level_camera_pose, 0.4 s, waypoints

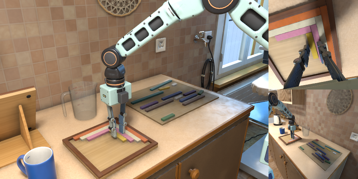R -68 468 728, 0 100 0, 76 0 65, 26. Base. Camera 513, -1 39 92, 100 1 0
R483617432500600500576500565026 B500500500

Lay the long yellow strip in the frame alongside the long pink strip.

R484614433499600500576500566026
